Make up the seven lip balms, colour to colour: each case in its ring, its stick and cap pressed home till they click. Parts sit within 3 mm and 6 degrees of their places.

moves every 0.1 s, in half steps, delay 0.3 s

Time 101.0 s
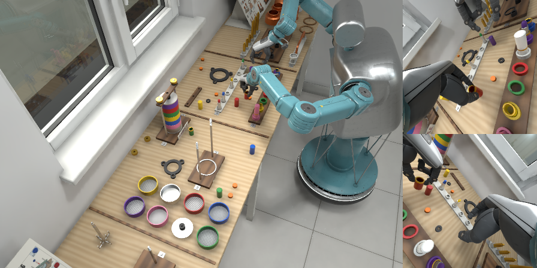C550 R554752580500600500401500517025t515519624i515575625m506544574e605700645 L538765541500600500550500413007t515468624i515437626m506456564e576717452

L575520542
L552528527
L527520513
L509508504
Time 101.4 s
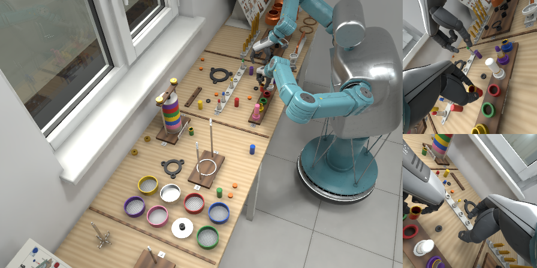C550 R554752580500600500401500517025t515519624i515575625m506544574e605700645 L558766553500600500550500413007t515468624i515437626m506455563e575711458

hold
hold
hold
hold
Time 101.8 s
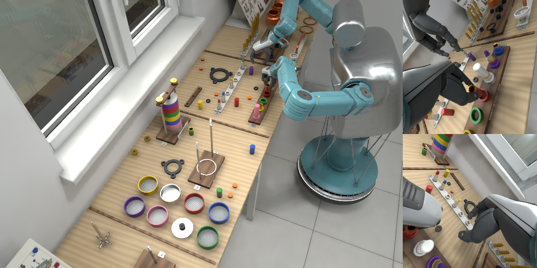C550 R554752580500600500401500517025t515519624i515575625m506544574e605700645 L563770555500600500550500413007t515468624i515437626m506455563e573711462

L500510500
L498520501
L498524501503500501500
L500524500
L500522500500500500500
L500520500
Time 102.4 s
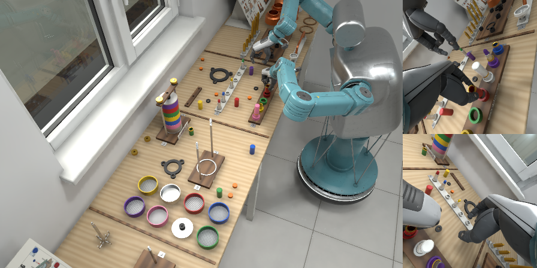C550 R554752580500600500401500517025t515519624i515575625m506544574e605700645 L563772555500600500550500413007t515468624i515437626m506455563e573712462

L500520500
L500512500
hold
hold
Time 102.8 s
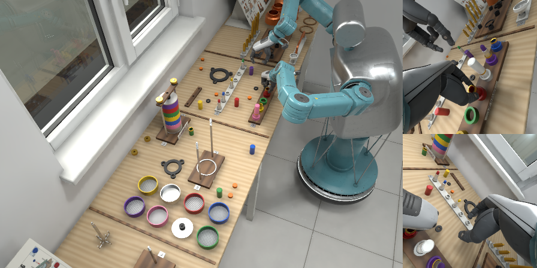C550 R554752580500600500401500517025t515519624i515575625m506544574e605700645 L563776556500600501550501413008t515469624i515437625m506455563e572715462

hold
Lt501492498i501508498
Lt500499500i500500501
L500500500t500501500i500499500
Lt500502500i500499500
Lt500502500i500498499
Lt500503500i500498500
Lt500508500i500492500m500501504
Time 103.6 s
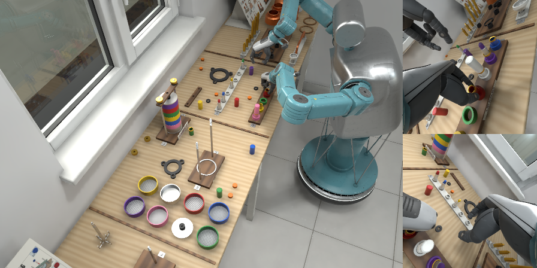C550 R554752580500600500401500517025t515519624i515575625m506544574e605700645 L563778556500600501550501413010t515471624i515436626m506455563e572716462

Lt500509500i500491500
Lm500500506
Lt501503500m500500506
Lm500500506
Lm500500505
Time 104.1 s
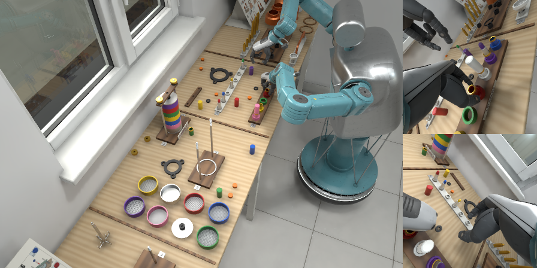C550 R554752580500600500401500517025t515519624i515575625m506544574e605700645 L563778556500600501550501413020t514478624i515429626m506456566e572716462

hold
hold
L500490500
L500470500500496500500e507476501
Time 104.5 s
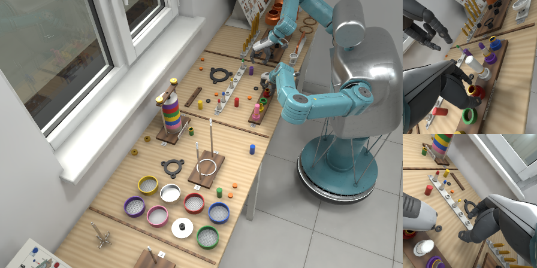C550 R554752580500600500401500517025t515519624i515575625m506544574e605700645 L563778556500600501550501413025t515481624i515425626m506456573e572716462

R489502492500498500500 L498452487e516468487
R469508480498492501500 L498442465500496500500
R445514463500486500500 L498448434500496500500
R428518451500484500500 L497464410500494500500
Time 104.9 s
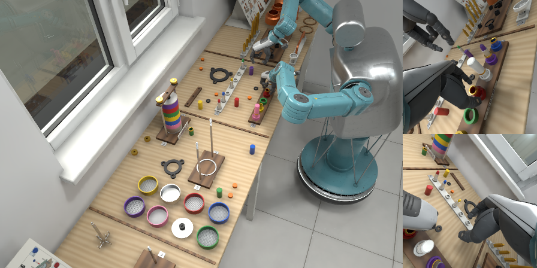C550 R554752580500600500401500517025t515519624i515575625m506544574e605700645 L563775555500600501551501414025t515481624i515425626m506456574e572714462

R420520444500484500500 L496480394
R418520445500484500500 L496490390499496498500e570526404
R416520444498484501500 L494494391497496499500e575528413
R416520444499484503500 L488498392497494499500e575536423
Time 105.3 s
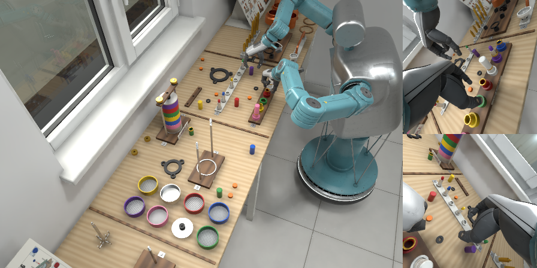C550 R544755573500600500400500508025t515519624i515575625m506544574e599703638 L562764543500600501554501416025t515481624i515425626m506456574e580711449

R416522444499484503500 L480498394e575544431
R416520444499484503500 L473498395500496500500e569544447
R425516449499484503500 L465496396500494500500e562536459
R438514457499486503500e487544421 L459496397497494499500
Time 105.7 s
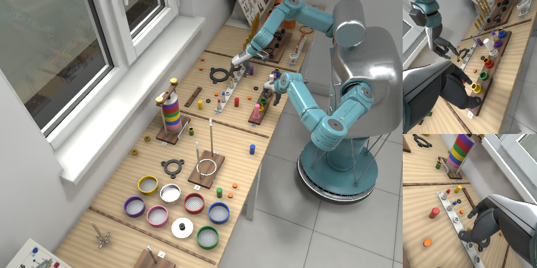C550 R526759562501600500400501497025t515519624i515575625m506544574e591710624 L561763520500600501557501418025t515481624i515425626m506456574e596718430

R458512474498488501500e492534445 L452496401497496499500
R481506489e496518475 L445496405498496501500
L444498407498496501500
R500500500501500502500 L442504408498494501500
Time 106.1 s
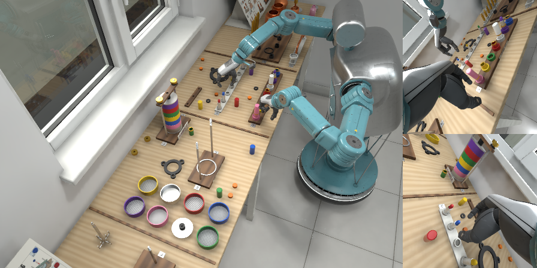C550 R510763551501600500401500486025t515519624i515575625m506544574e587719606 L554762498500600501560501420025t515481624i515425626m506456574e609726420

L448514419
L462524439498496501500
L478524466498496501500
L491514487
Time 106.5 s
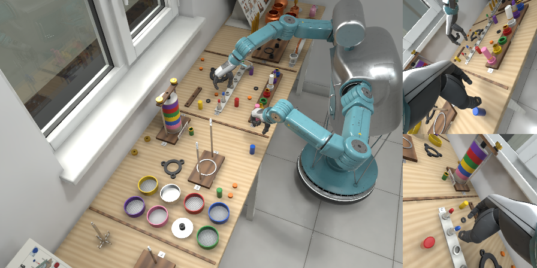C550 R508764550500600499402500483025t515519624i515575625m506544574e586721603 L542762478500600501562501422025t515481624i515425626m506456574e613729418

L498504496500498500500
hold
hold
R502528499t500505500i500496500
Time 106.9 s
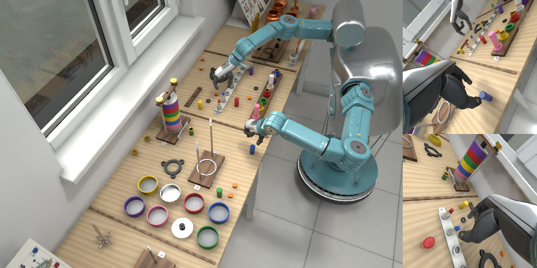C550 R508764550500600499401500483025t515519624i515575625m506544574e586721603 L536766469500600500564500423025t515481624i515425626m506456574e613730418

R503554496
R501566497502500499500t500505500i500496500
R500556500t500504500i500496500e496538505
R502538499t500504500i500496500
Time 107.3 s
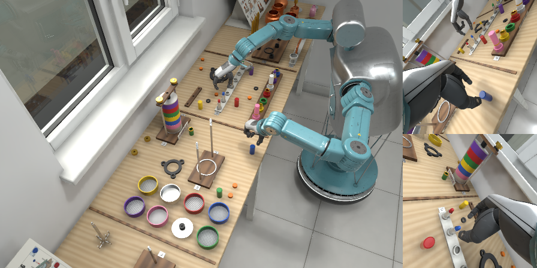C550 R508765550500600499401500483023t515520624i515574625m506544574e586722604 L536766469500600500565500424025t515481624i515425626m506456574e613730418

R500520500t500504500i500496500
Rt500504500i500496500
Rt500504500i500496500 L500500500
Rt500504500i500496500
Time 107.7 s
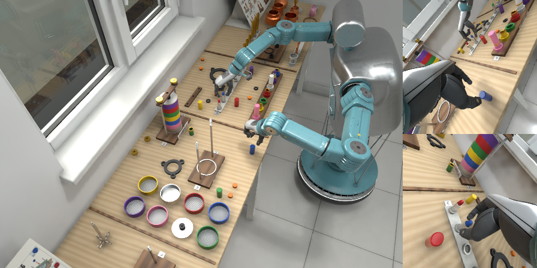C550 R508777550501600500401501483015t515526624i515569625m506543574e585729604 L536766469500600500565500424025t515481624i515425626m506456574e613731418

Rt500504500i500496500
R500500500t500504500i500495500
Rt499505500i500495500
Rt499500500i500497500
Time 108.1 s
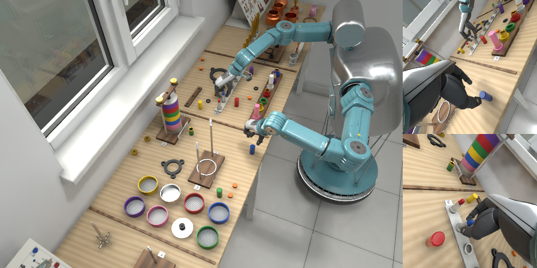C550 R508778550501600500401501483008t516531624i516564625m506543574e585729604 L536766469500600500565500424025t515481624i515425626m506456574e613730418

Rt500505498i500495498
Rt502511496i502490496m500500497
Rt502517494i503486494
Ri502486495m500500497
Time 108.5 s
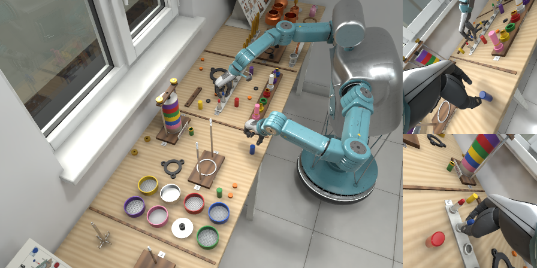C550 R508778550501600500401501483004t515533625i515561626m506544574e585729604 L536766469500600500565500424025t515481624i515425626m506456574e613730418

R500498500500502500500t501515495m500500497
R501482502499514503500m500500497
R502462504499526503500m500500497
R518450522500534500500
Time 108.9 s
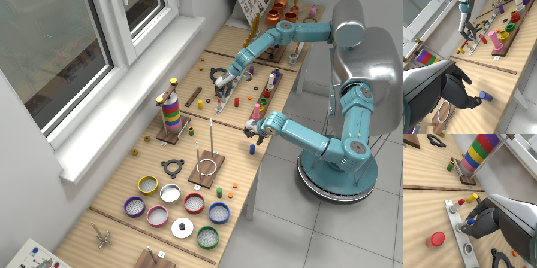C550 R508778550501600500401501483002t516535624i516560625m506544571e585729604 L536766469500600500564500424025t515481624i515425626m506456574e613730418

R540448543500536500500m500500497
R558460565500538500500
R569476577500538500500e514464585
R577488582501536497500m500500497e519470587
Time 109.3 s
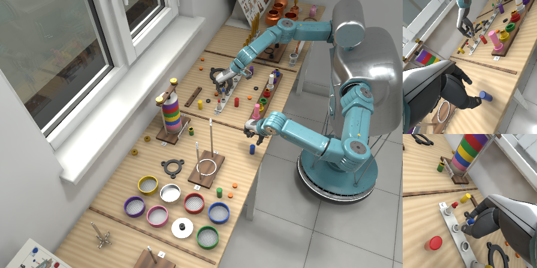C550 R510771551500600500400500499002t516535624i516560625m506544568e586725605 L536766469500600500565500424025t515481624i515425626m506456574e613730418

R582494582501536497500e523474580
R587496575501536497500e525478570
R593498567501538497500m500501498e525484563
R598496560501538497500e524486551
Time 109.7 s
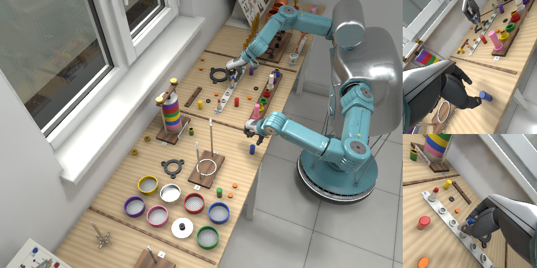C550 R524765566499600500403499526002t516535624i516560625m506544565e588717622 L536766469500600500564500424025t515481624i515425626m506456574e613730418

R601498554501538497500e524482544
R604496546501536497500e528464533
R606496540501536497500e535438520 Le500502500
R608496537501538497500e542420508
